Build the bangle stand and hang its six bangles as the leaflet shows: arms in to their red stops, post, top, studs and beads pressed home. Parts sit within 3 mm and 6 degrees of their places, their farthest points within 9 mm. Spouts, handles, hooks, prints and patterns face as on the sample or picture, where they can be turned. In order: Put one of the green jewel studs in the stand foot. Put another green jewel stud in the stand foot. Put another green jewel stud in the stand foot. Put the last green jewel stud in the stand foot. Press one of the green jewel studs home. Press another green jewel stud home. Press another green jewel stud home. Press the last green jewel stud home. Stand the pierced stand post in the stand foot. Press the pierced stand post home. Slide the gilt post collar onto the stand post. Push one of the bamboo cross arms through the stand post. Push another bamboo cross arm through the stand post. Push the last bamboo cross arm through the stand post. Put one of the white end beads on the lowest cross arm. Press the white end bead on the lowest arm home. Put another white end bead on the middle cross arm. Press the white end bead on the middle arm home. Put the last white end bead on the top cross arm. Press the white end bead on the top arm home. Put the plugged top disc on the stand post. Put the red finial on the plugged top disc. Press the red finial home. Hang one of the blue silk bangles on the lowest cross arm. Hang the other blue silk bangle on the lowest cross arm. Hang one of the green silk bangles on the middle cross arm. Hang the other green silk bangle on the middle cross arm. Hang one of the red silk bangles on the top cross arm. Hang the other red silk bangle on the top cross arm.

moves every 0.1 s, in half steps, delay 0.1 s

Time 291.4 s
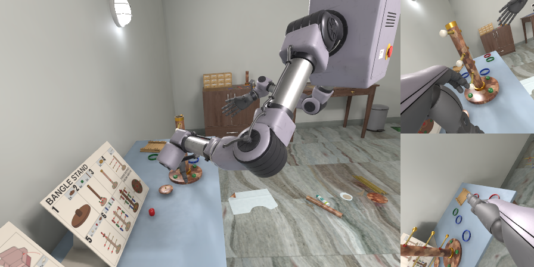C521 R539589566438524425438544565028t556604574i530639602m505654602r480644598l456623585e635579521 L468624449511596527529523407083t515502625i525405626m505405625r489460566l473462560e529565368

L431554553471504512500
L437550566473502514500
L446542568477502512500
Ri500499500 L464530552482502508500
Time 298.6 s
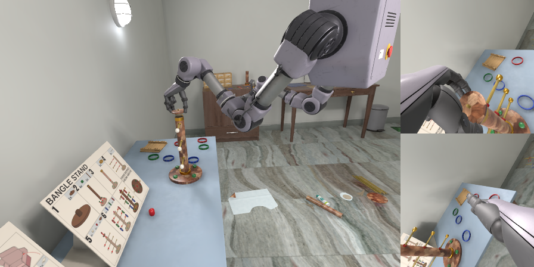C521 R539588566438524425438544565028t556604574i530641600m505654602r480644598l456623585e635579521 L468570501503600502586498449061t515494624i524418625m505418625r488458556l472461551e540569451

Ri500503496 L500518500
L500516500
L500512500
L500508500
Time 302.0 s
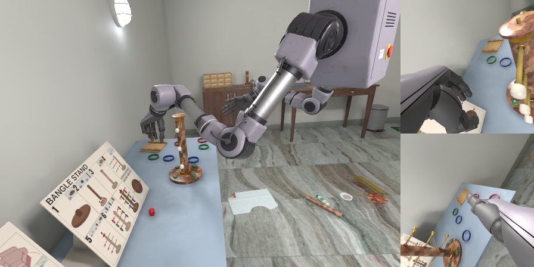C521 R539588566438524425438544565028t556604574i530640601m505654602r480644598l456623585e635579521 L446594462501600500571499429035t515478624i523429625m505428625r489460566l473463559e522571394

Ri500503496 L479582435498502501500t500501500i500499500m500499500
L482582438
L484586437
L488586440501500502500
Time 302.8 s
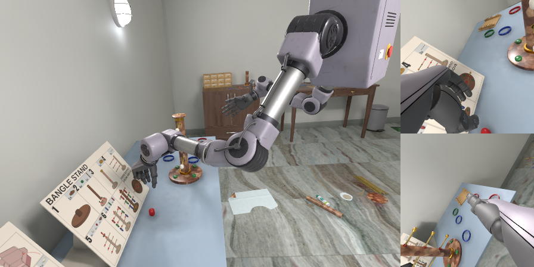C521 R539588567438524425438544565027t556604574i530639602m505654602r480644598l456623585e635579521 L439630435500600500570499428036t515479624i523428625m505427625r489460567l473463560e526569380

L499550468
L499526483
hold
Ri500499500 L499502498
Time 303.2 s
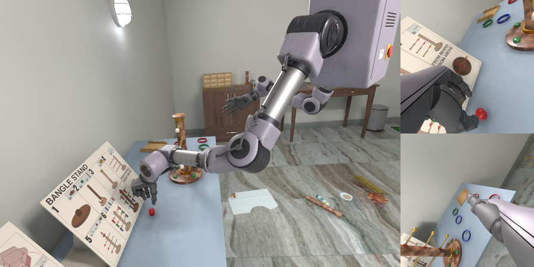C521 R539588567438524425438544565028t556604574i530641601m505654602r480644598l456623585e635579521 L439639429500600500570500428036t515479624i523428625m505427625r489460567l473463560e527570380

Ri500503496 L500500500
hold
L501502502
L500510500
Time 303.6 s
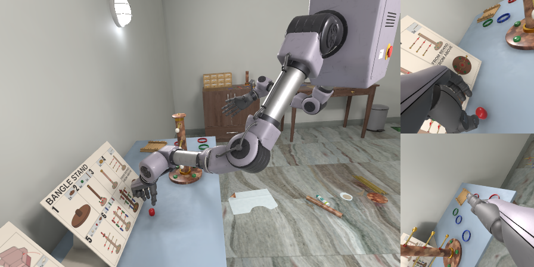C521 R539588566438524425438544565028t556604574i530640601m505654602r480644598l456623585e635579521 L439640429500600500570500428036t515479624i523428625m505427625r489460567l473463560e527570380

Ri500499500 L500520500
Ri500503497 L500532500
L502538499
L502536499
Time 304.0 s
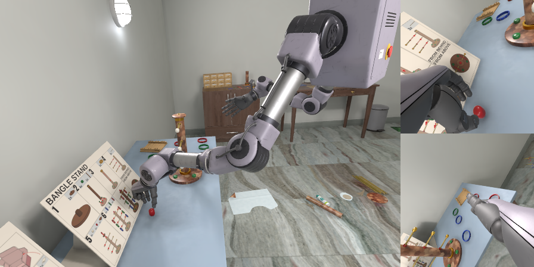C521 R539588566438524425438544565028t556604574i530640601m505654602r480644598l456623585e635579521 L439645429500600500570500428036t515479624i523428625m505427625r489460567l473463560e527571384

Ri500500499 L500528500
Ri500500499 L501522502
L500516500t500497500i500504500m500503500
Ri500503496 L500512500t500496500i500505500m500504500
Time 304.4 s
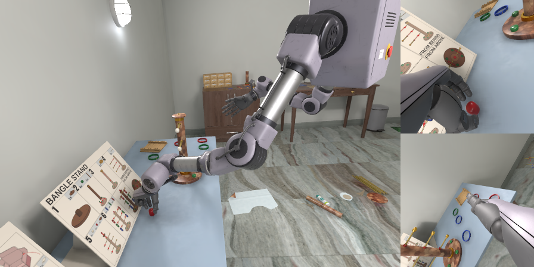C521 R539588567438524425438544565028t556604574i530640601m505654602r480644598l456623585e635579521 L440651429500600500570500428036t515479624i523428625m505427625r489460567l473463560e527572388

Lt500496500i500505500m500504500
L500502500t500496500i500505500m500504500
Lt500497500i500505500m500504500
Lt500497500i499505500m500504500
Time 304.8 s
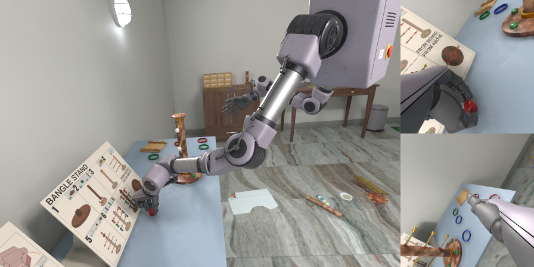C521 R539588567438524425438544565028t556604574i530640601m505654602r480644598l456623585e635579521 L439652429500600500570500428026t515474624i522434625m505433625r489460567l473463560e526572388

Lt500497500i499506500m500504500
Lt500496500i499506500m500504500
Lt500501500i500501499m500504500
Li500500499m500505500
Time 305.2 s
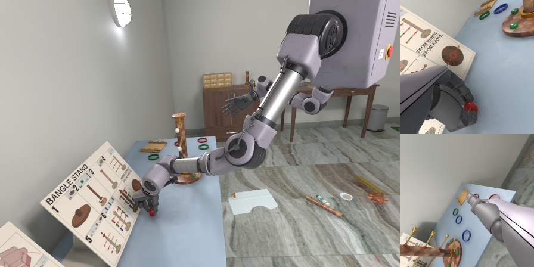C521 R539588567438524425438544565028t556604574i530640601m505654602r480644598l456623585e635579521 L439652429500600500570500428019t515472625i522439626m505437625r489460567l473463560e526572388

L500498500t501494499i500505499m500501500r500500499l500500499
L500494500t501486496i499508498m500503498r500500497l500500497
L502482499500504500500t501487497m500501498
L507466501500510500500t501488497m500504498r500500497
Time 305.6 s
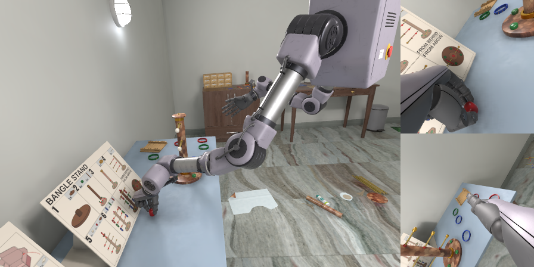C521 R539588567438524425438544565028t556604574i530640601m505654602r480644598l456623585e635579521 L439651429500600500569500428017t515471624i522440626m505438625r489460565l473462558e527572387

L512452503500516500500t502488497i499508498m500505498r500500497l500500498
L521440509502526499500r500500497l500500498
L525430509502534499500t502486496i499509497r500500497l500500498
L528428510500536500500t502484496m500506498r500500497l500500498
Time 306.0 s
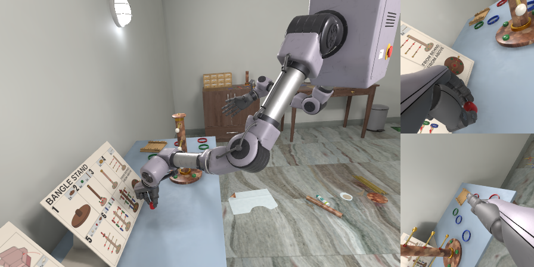C521 R539588567438524425438544565028t556604574i530640601m505654602r480644598l456623585e635579521 L443640430500600500558500418017t515471624i522441626m505438625r489460561l473462555e527568377

L529428512500536500500t502483495i499510496m500507497l500499498
L529430512501536497500r500499497l500499498
Ri500499500 L529426512501538497500l500499498
Ri500503496 L526428511501536497500l500499498
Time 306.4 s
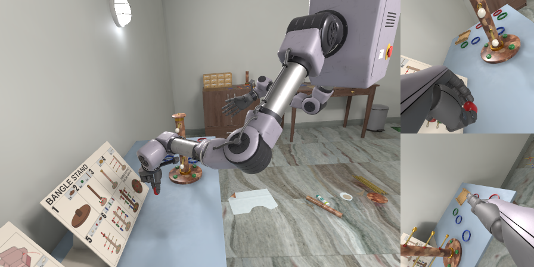C521 R539588567438524425438544565028t556604574i530640601m505654602r480644598l456623585e635579521 L449624433500600500534500406016t515471624i522441625m505438625r488459558l473462553e523560367

L528428510500536500500r500499499
L528428510500538500500
L529428512501538497500
L527428512501536497500r500499499l500499499
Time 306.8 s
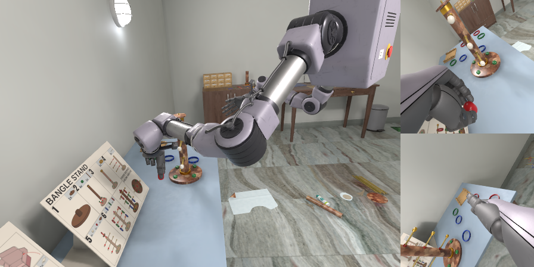C521 R539588566438524425438544565028t556604574i530640601m505654602r480644598l456623585e635579521 L455609435499600499507499400016t514471624i522441625m505438625r488458556l472461551e517549361

Ri500499500 L526426511499536498500
Ri500503496 L528426510499536498500
L526428511502536499500
L528428510502538499500
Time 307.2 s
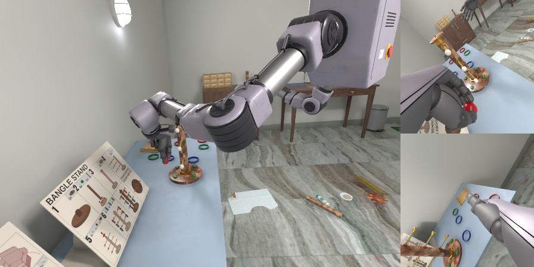C521 R539588567438524425438544565028t556604574i530639602m505654602r480644598l456623585e635579521 L461594437499600499481499402016t514471624i522441625m505438625r488457555l472460551e512538358

L528428510499536498500
L527426512499536498500
Ri500499500 L527428512499536498500
Ri500503496 L528430510500536500500
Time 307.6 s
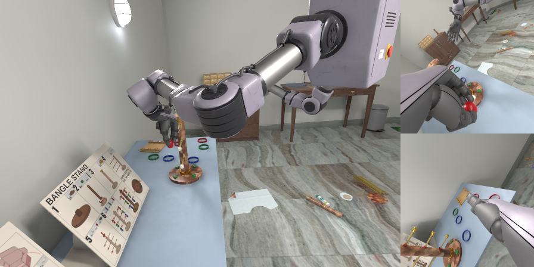C521 R539588567438524425438544565028t556604574i530640601m505654602r480644598l456623585e635579521 L467578440499600499455499410016t514471624i522441625m505438625r488457555l472460551e508533360

L528430510502536499500
L525434509499534498500
L521444509499530498500
L516462506499520498500
